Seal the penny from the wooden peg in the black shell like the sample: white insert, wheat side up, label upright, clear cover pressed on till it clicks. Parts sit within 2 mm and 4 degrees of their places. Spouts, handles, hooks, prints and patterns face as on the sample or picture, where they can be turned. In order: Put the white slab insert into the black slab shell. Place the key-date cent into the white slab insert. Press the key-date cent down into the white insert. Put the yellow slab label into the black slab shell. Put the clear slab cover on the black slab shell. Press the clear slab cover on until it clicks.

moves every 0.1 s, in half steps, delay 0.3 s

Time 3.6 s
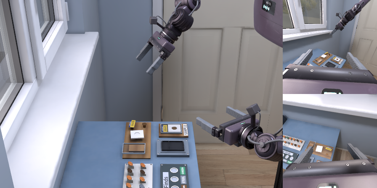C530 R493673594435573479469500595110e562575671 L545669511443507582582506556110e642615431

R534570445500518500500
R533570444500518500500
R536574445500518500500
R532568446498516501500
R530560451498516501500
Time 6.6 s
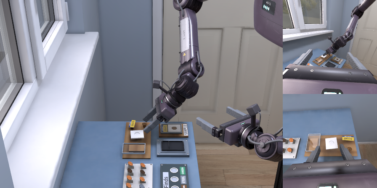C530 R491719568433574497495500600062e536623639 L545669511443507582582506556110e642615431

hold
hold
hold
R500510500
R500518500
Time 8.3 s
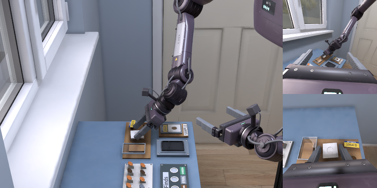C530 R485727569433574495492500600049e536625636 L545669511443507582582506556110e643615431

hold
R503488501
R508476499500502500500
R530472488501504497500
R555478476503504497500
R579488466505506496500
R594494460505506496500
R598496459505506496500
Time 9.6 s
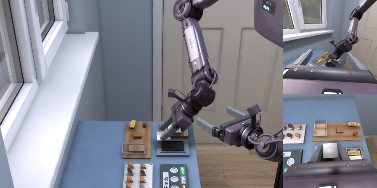C530 R511721557437578503499495600048e536630629 L545669511443507582582506556110e643615431

R506516500
R503504501
hold
hold
R501504502
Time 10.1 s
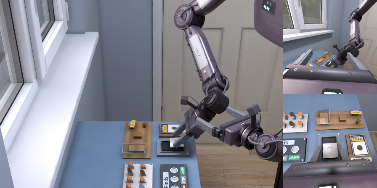C530 R521725553439579507502493600048e537634622 L545669511443507582582506556110e642615431

R501508502
R503508501
R503504501
R497502499
R494500496499500503500
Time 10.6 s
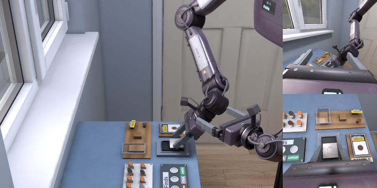C530 R520726553439579507502493600048e537634622 L545669511443507582582506556110e642615431

R499502496494500507500
R502504499490500508500
R503504501491500510500
R503504501493500509504
R503502501496500506500
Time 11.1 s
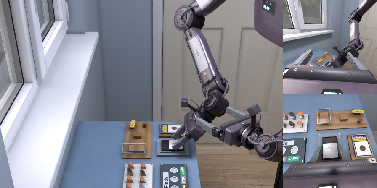C530 R520727552436577504502496600048e536634620 L545669511443507582582506556110e642615431

hold
hold
hold
hold
R501486502
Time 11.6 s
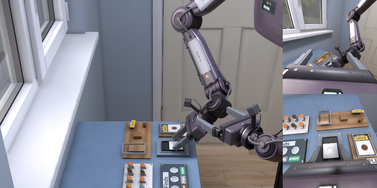C530 R520728553432574501502500600052e533633616 L545669511443507582582506556110e642615431

R498474505500498500500
R482470525500492500500
R467474546500486500477
R451486565499480498500
R441498578499476498500
R437504585501474497500
R437504584501474497500
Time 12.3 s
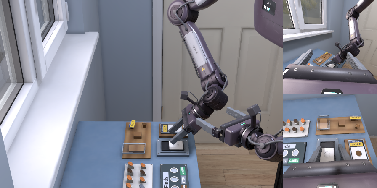C530 R516722557432574498496500600052e530627622 L545669511443507582582506556110e643615431

R441504578499476498500
R450502568499478498500
R464502549500484500500
R478500530500490500500
R489500515
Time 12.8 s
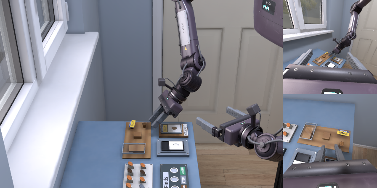C530 R499723579436575482473500596029e531612643 L545669511443507582582506556110e643615431

R497498503500498500500
R502498499
hold
hold
R500508500500504500500
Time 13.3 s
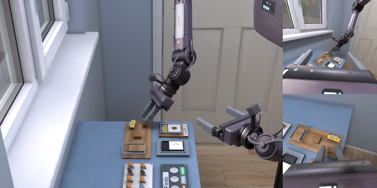C530 R493724587439575477465500594029e533607647 L545669511443507582582506556110e642615431

R497518499500506500500
R497520497500506500500
R497518499500506500500
R500512500
hold
R502498499
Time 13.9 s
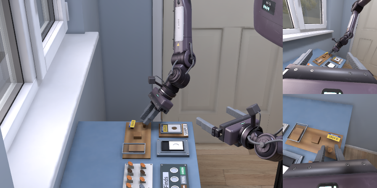C530 R492726586438575478467500594029e532610645 L545669511443507582582506556110e642615431

R502498499500500500487
hold
hold
hold
hold
hold
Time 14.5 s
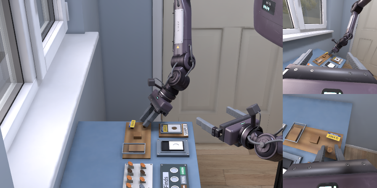C530 R492728586438576480469500595024e532611644 L545669511443507582582506556110e643615431

R505488502500502500500
R509478501500504496500
R519474488501506491500
R533476470502510488500
R549486450504514483500
R556494430503518480500
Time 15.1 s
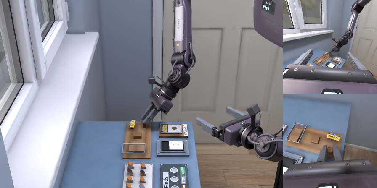C530 R493725586439577481471501596018e532609646 L545669511443507582582506556110e642615431

R562500423504518479500
R566500422504518477500
R564500423504518477500
R562500428504518479500
R552504442503516481500e513558447
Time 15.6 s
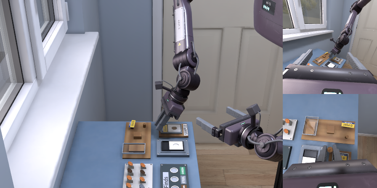C530 R507723569452587491486502599018e531613642 L545669511443507582582506556110e642615431

R538508461502512484500
R523516478502508488500
R512520493501506493500
R504514500
hold
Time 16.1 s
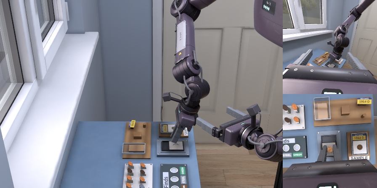C530 R520724553467594500500501600018e533627629 L545669511443507582582506556110e643615431

hold
hold
R501502502
R500506500
R500508500
hold
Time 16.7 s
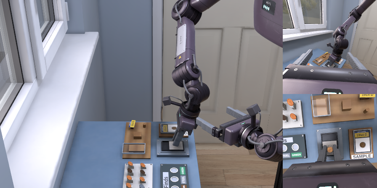C530 R521727553469595501502500600018e534630626 L545669511443507582582506556110e642615431

R499502503
R496502501
hold
R498500501499500498512
hold
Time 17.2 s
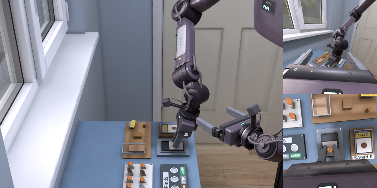C530 R521728552469595501502500600018e534630626 L545669511443507582582506556110e642615431

hold
hold
hold
hold
hold
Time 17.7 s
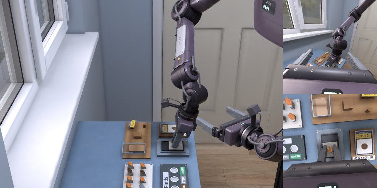C530 R520729552469595500502500600018e534630626 L545669511443507582582506556110e642615431

hold
R499490503501500513500
R498484505501500523500
R503488518500500528500
R511496532500500526500
R509504529500500517500
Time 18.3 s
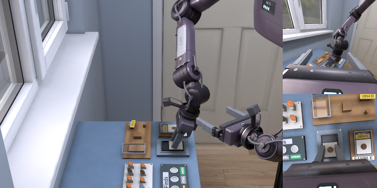C530 R520728553464593501502500600030e534629626 L545669511443507582582506556110e642615431

R503508514
R499510503
R496510500
hold
hold
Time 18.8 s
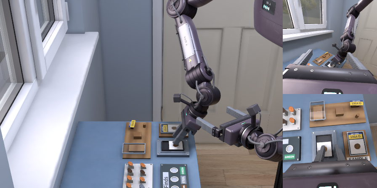C530 R521728558450586501502500600030e529625625 L545669511443507582582506556110e643615431

hold
R499494503
R495482504
R484466513499502503500
R470462527500502506531
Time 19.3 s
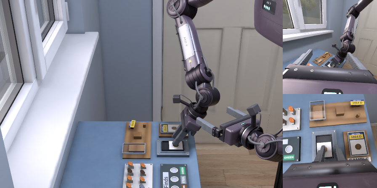C530 R520729558450587501502500600030e529625625 L545669511443507582582506556110e642615431

R448476542500504511500
R431492554501504513500
R421500560501504514500
R421502560501506514500
R423500561501506514500
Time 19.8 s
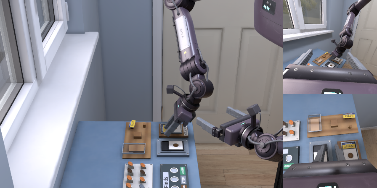C530 R511722565445584502504500600031e528619631 L545669511443507582582506556110e642615431

R426500558500506515500
R431500554500504515500
R439500548501504513500
R458498534501502508500
R475498519500502504500
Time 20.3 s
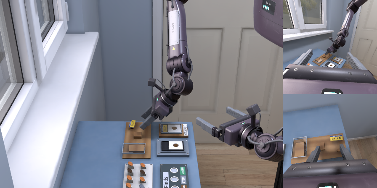C530 R489722581434575506509500600061e525611634 L545669511443507582582506556110e642615431

R490498508
hold
hold
hold
hold
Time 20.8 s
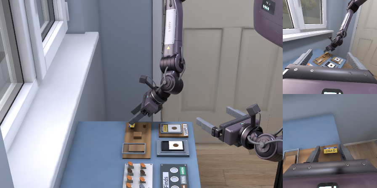C530 R481722587431572508511500599061e524609635 L545669511443507582582506556110e643615431

R503510501
R503520501
R502522499500498500500
R500518500
R501512502
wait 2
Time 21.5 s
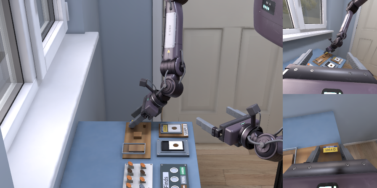C530 R481727587431572507510500599061e524611633 L545669511443507582582506556110e643615431

R503498501500500500484
hold
hold
hold
hold
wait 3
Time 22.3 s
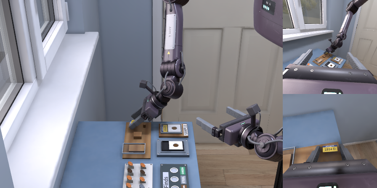C530 R481728587431572507510500599055e524612632 L545669511443507582582506556110e643615431

R502488499
R505476496501498497500
R519474482502498495500
R537478464501498493500
R554486446503496490500
R564494433504494490500
